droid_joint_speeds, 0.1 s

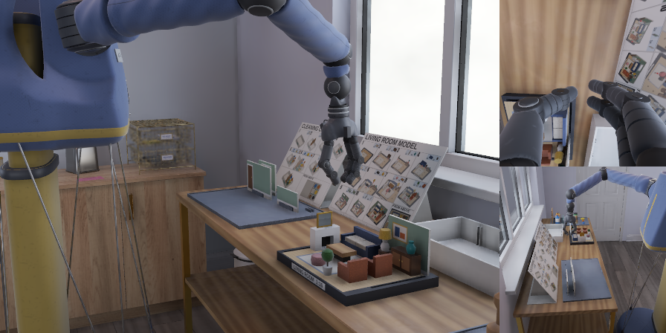R joints 100 47 -115 102 -69 0 130, 776 -331 181, 6 1 -100, 97 22 6, 16, tips 0 -20 177, 15 18 178, -15 18 178. Torso joints 818. Base. Camera 196 -1858 508, 19 96 -18, 98 -20 -2

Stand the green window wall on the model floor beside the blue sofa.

[-0.14, -0.34, 0.13, 0.13, -0.02, -0.13, 0.48, 0.89, 0.000, 0.000, 0.000, 0.000, 0.000, 0.000, 0.000, 0.000, 0.000, 0.038, 0.000, 0.000, 0.00]
